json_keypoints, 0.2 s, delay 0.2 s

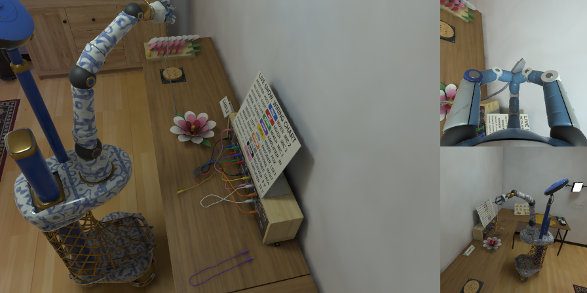R 597 258 714, 82 44 -36, 57 -68 47, 1, tips 0 -10 133, 5 2 131, -8 6 134. Base. Camera 3 -1097 1430, 38 56 -74, 86 -51 5
{"arm": {"points": [498.6, 205.1, 757.3, 591.0, 265.1, 708.8, 602.7, 251.2, 718.3], "thumb": [0.0, -9.9, 133.2], "index": [4.5, 2.3, 131.3], "middle": [-7.8, 6.0, 133.6]}, "base": [0.0, 0.0, 0.000]}

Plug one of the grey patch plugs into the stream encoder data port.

{"arm": {"points": [499.7, 205.2, 756.9, 592.3, 265.1, 708.3, 603.7, 251.6, 717.6], "thumb": [0.0, -1.3, 127.1], "index": [-4.0, -2.2, 124.6], "middle": [3.1, -2.0, 124.6]}, "base": [-33.1, -75.7, 0.001]}
